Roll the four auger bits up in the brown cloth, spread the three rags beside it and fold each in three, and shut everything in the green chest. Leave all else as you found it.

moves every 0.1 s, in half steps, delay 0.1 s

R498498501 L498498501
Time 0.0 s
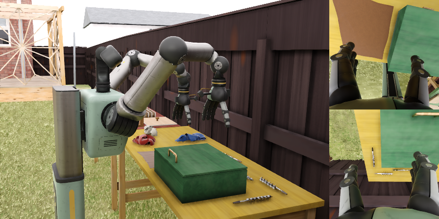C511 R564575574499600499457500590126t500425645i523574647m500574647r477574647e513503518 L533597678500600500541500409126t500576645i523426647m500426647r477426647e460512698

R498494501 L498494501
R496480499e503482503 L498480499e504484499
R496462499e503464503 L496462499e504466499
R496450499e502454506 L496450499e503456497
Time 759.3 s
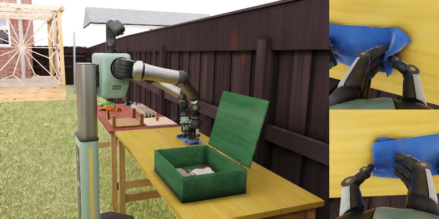C511 R559653781500600502462498593047t500467645i523533646m500532646r477532646e530540722 L546658819506598482464519591003t500516645i523502646m500496648r477501646e475549834

R489470474500476500500t500503500i500497500m500497500r500496500 L496494499
R487470472498470501500t500500501i500500501m500500501r500499500 L496488499502500499500
R484468471498470501500t500502500i500499500m500499500r500498500 L495482497504500501500
R483466465500470500500t500499500i500500501m500501500r500501500 L497478497
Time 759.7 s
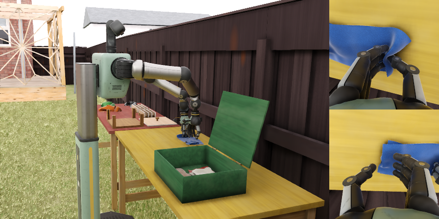C511 R557647775500600501447499585041t500471644i523530647m500529646r477529646e533533715 L546657819506598483464518591003t500516645i523502646m500496648r477502646e475547834

R482464461500470500500t500499500i500498500m500499500r500499500 L498476494502500501500
R481462459500470500500e508458467 L498472492504498501500e506496490
R481460459498470501500e504458468 L499470490504500501500e508484490
R479458458498468501500m500499500 L498470492505500503500
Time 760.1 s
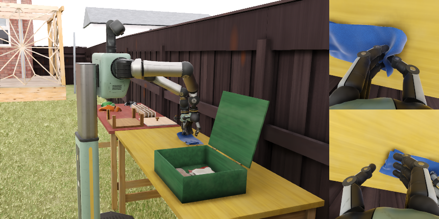C511 R554639767500600501429499570040t500471644i523529647m500529646r477528646e535524705 L547652818505599486463515592003t500516645i523502646m500496648r477502646e476544835

R479458458500468500500 L498468492505500503500
R478456454500470500500 L499468490504500501500
R477458452498470501500 L499470488504500501500
R477458452498470501500 L499470488505500503500
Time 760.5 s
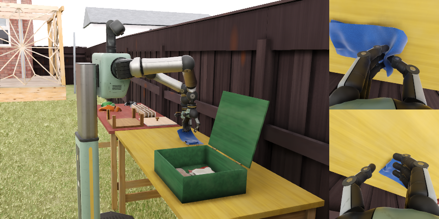C511 R550630757500600501414499552040t500471644i523529647m500528646r477528646e535516694 L547646816504599490463511592003t500516645i523502646m500496648r477502646e477539834

R475458453498470501500 L499472488505500503500
R475458453500470500500 L497476488504500501500
R475458453500470500500 L497478490
R477458452498470501500e490486447 L498482494
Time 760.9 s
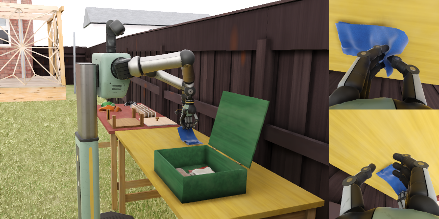C511 R545621747500600501405499531040t500471644i523529647m500528646r477528646e533509682 L547640814503600493463508593003t500516645i523502646m500496648r477502646e478536832

R478460454498470501500e489490451 L499488496501500502500
R478462456498470501500
R478462456498470501500
R479464458500470500500
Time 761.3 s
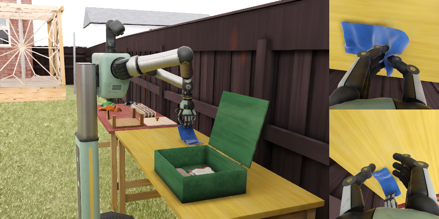C511 R541613737500600500400500508040t500471644i523529647m500528646r477528646e530505670 L548638813502600493463507593003t500516645i523502646m500496648r477502646e479535831

R477466460500470500500
R478470462498468501500
R481472466498468501500
R483474467498470501500
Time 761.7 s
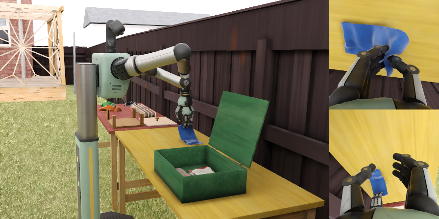C511 R537606728500600500401500484040t500471644i523529647m500528646r477528646e525502660 L548638813502600493463507593003t500516645i523502646m500496648r477502646e479535831

R484476471498472501500
R485480473500470500500
R486484479500472500500
R493490487498484501500
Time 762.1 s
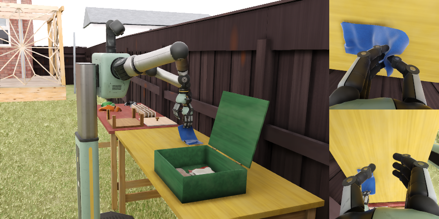C511 R534601721500600500407500463040t500471644i523529647m500528646r477528646e522502654 L548638813502600493463507593003t500516645i523502646m500496648r477502646e479535831

R495496497498494501500
hold
hold
hold
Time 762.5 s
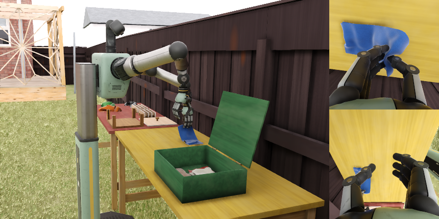C511 R533601720499600500409499458040t500471644i523529647m500528646r477528646e522501654 L548638813502600493463507593003t500516645i523502646m500496648r477502646e479535831

hold
L494496500
hold
hold
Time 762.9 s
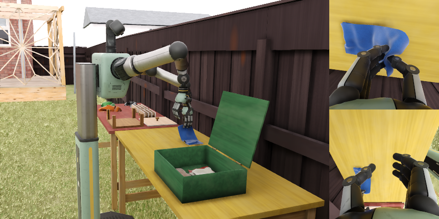C511 R533601720499600500409499458040t500471644i523529647m500528646r477528646e522501654 L548638813502600493463507593003t500516645i523502646m500496648r477502646e478535831

hold
hold
L498486494
L499472488
L500466484
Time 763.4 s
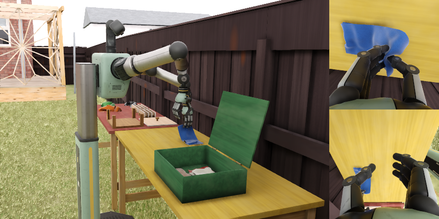C511 R534601720499600500409499458040t500471644i523529647m500528646r477528646e522501654 L548636812502600493463507593003t500516645i523502646m500496648r477502646e479534831

L500468485
L500468484
L500468484
L502466485
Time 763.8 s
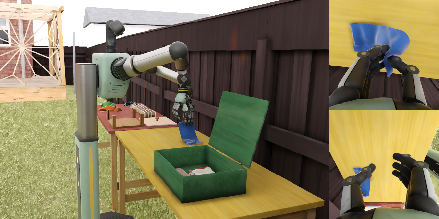C511 R533601720499600500409499458040t500471644i523529647m500528646r477528646e522501654 L549630808502600493463507593003t500516645i523502646m500496648r477502646e479530830

L500468485
L500466485
L498466486502498499500
L496468486
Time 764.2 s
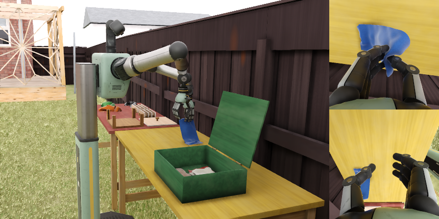C511 R533601720499600500409499458040t500471644i523529647m500528646r477528646e522501654 L550623805502600493463507593003t500516645i523502646m500496648r477502646e480526829

L494466485502498501500
L494464485504496501500
L494464485504496501500
L495464487504496501500e505472478
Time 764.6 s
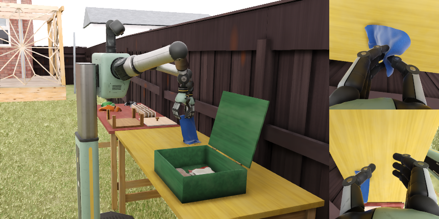C511 R533601720499600500409499458040t500471644i523529647m500528646r477528646e522501654 L549616801502600496460504592003t500516645i523502646m500496648r477502646e480522827

L493464487505498503500e504466476
L491464488505498503500e503470479
L490464486504496501500e503472479
L488466487e500474485
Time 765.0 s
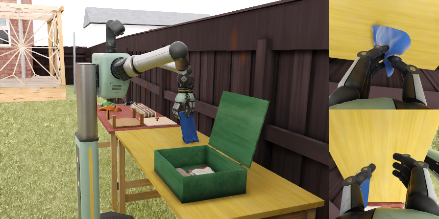C511 R533601720499600500409499458040t500471644i523529647m500528646r477528646e522501654 L549608798501600500459501591003t500516645i523502646m500496648r477502646e480514823

L486466487e496470493
L480468487e495472497
Re499494504 L480470487e498478501
L480470487e495474497
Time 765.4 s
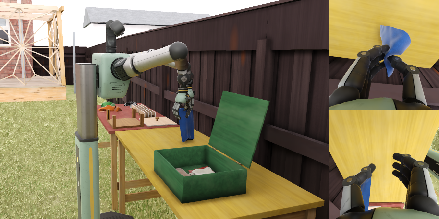C511 R533601720499600500409499458040t500471644i523529647m500528646r477528646e521501654 L546602795501600501458500591003t500516645i523502646m500496648r477502646e479508824

L480468487e494468493
L479468485e495474495
L481468484e495480497
L479470485e495482497
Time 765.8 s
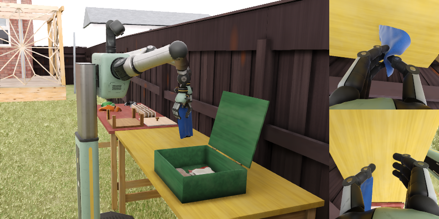C511 R533601720499600500409499458040t500471644i523529647m500528646r477528646e521501654 L542595792501600500458500591003t500516645i523502646m500496648r477502646e477501825

L478472485e493476496
L476476486e491472496
L473476484e491476498
L471480483e492484502
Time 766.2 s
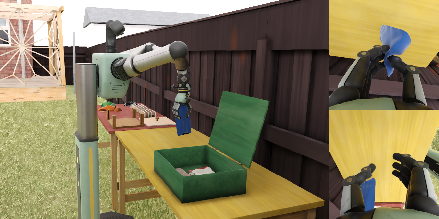C511 R533601720499600500409499458040t500471644i523529647m500528646r477528646e522501654 L538590788501600500458500591003t500516645i523502646m500496648r477502646e474495825

L468482481
L468482481
L469480483
L469480483
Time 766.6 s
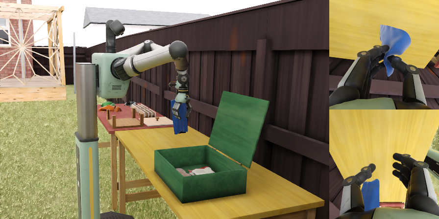C511 R533601720499600500409499458040t500471644i523529647m500528646r477528646e521501654 L532586784501600500458500591003t500516645i523502646m500496648r477502646e472492827

L468482481e491480496
L468482481e489472490
L468480481e490476492
L468482481
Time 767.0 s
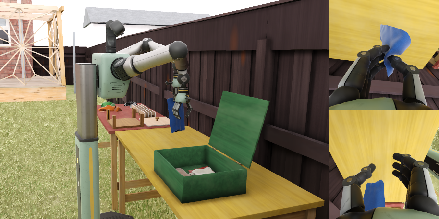C511 R533601720499600500409499458040t500471644i523529647m500528646r477528646e521501654 L526582780501600501458500591003t500516645i523502646m500496648r477502646e470487827

L468482481
L471480483
L469482483
L468482481
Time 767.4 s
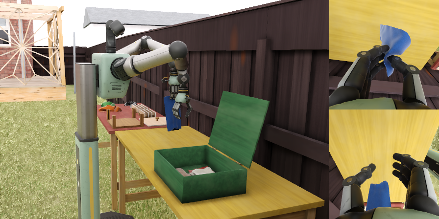C511 R533601720499600500409499458040t500471644i523529647m500528646r477528646e521501654 L520578776501600500458500591003t500516645i523502646m500496648r477502646e468484828

L471482483
L480488489
hold
R498498501
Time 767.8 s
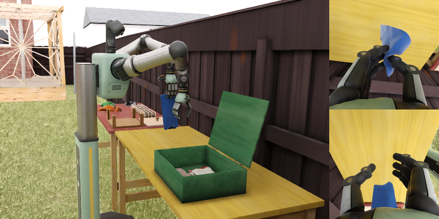C511 R533601720499600500409499458040t500471644i523529647m500528646r477528646e521501654 L515576773501600500458500591003t500516645i523502646m500496648r477502646e467483828

hold
hold
hold
hold
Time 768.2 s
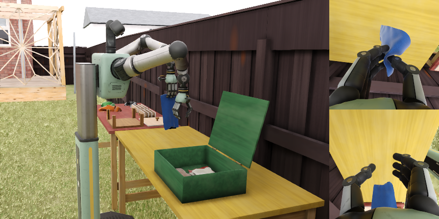C511 R534601720499600500409499458040t500471644i523529647m500528646r477528646e521501654 L515576773500600500458500591003t500516645i523502646m500496648r477502646e467483828

hold
hold
hold
hold
